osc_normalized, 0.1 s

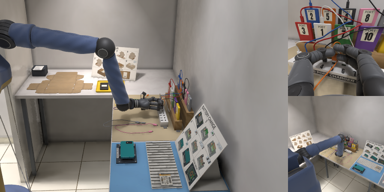R 386 -1139 87, 38 -92 -7, -93 -38 -1, 0, tips 0 -13 159, 15 2 160, -15 12 160. Base. Camera -1538 -1182 1012, 91 8 -42, 10 -99 3

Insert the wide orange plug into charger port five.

[-0.004, 0.011, -0.007, -0.005, -0.005, 0.031, 1.00, 0.000, 0.000, 0.000, 0.000, 0.000, 0.000, 0.000, 0.000, 0.000, 0.000, 0.000, 0.000]
